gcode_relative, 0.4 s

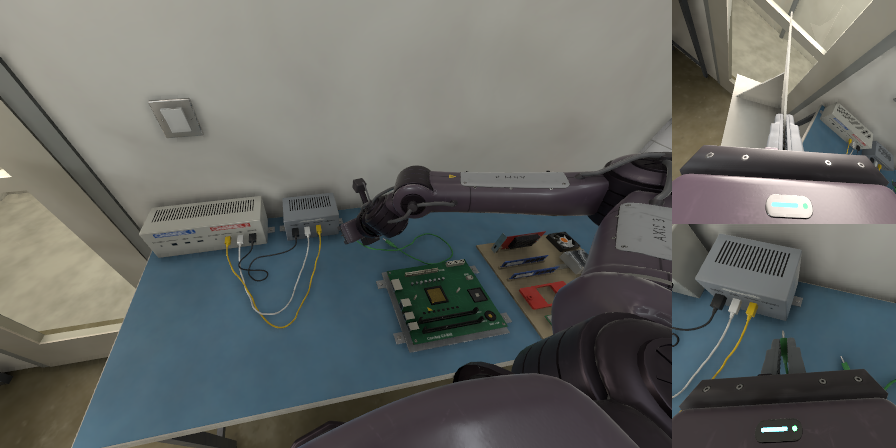R 531 -264 88, 61 3 -79, 9 -100 3, 9. L 438 570 378, 77 -3 -63, 25 -91 34, 3. Base. Head -25 46. Camera 127 -32 597, 63 -29 -72, -42 -91 0

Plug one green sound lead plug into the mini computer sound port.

T1 G91 G1 X25.1 Y35.5 Z-16.9 A2.1 B-6.4 C-17.9 S0.0
T2 G91 G1 X0.4 Y1.0 Z-0.6 A0.0 B0.0 C0.0 S0.2
